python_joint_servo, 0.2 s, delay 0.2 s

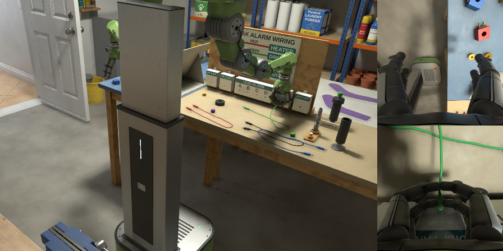R joints 8 35 18 41 142 115 44, 631 -274 52, -1 0 -100, -1 100 0, 0, tips 18 -6 131, 18 6 131, -18 10 129, -18 -11 129. L joints 69 -16 76 49 127 139 -126, 234 588 130, 0 0 -100, 100 -6 0, 126, tips 18 74 147, 18 -74 147, -18 -74 147, -18 74 147. Torso joints 767. Base. Camera -1007 -826 746, 73 51 -46, 60 -80 5
right.servo_j([0.140, 0.608, 0.313, 0.707, 2.481, 2.002, 0.760])
right.gripper.move(0.000)
right.move_thumb(0.018, -0.006, 0.131)
right.move_index(0.018, 0.006, 0.131)
right.move_middle(-0.018, 0.010, 0.129)
right.move_ring(-0.018, -0.011, 0.129)
left.servo_j([1.196, -0.273, 1.319, 0.851, 2.212, 2.427, -2.191])
left.gripper.move(0.126)
left.move_thumb(0.018, 0.074, 0.147)
left.move_index(0.018, -0.074, 0.147)
left.move_middle(-0.018, -0.074, 0.147)
left.move_ring(-0.018, 0.074, 0.147)
torso.move(0.767)
base.move(0.000, 0.000, 0.000)

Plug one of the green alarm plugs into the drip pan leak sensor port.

right.servo_j([0.138, 0.680, 0.261, 0.656, 2.507, 1.951, 0.787])
right.move_thumb(0.018, 0.010, 0.117)
right.move_index(0.018, -0.020, 0.109)
right.move_middle(-0.018, -0.013, 0.112)
right.move_ring(-0.018, 0.013, 0.112)
left.servo_j([1.190, -0.269, 1.315, 0.848, 2.210, 2.426, -2.185])
